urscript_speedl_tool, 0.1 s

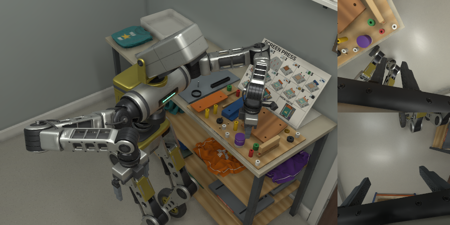R -124 961 727, 0 100 0, 64 0 77, 110. L 311 1037 1045, 0 100 0, -16 0 -99, 32. Base. Camera 2051, 0 66 75, 100 1 0

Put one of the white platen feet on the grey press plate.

speedl(in_tool([0.000, 0.000, 0.000, 0.00, 0.00, 0.00]), a=5) # right
rq_move(0) # right
speedl(in_tool([0.175, -0.114, 0.091, -0.01, 0.02, -0.71]), a=5) # left
rq_move(181) # left
set_base([0.000, 0.000, 0.00])
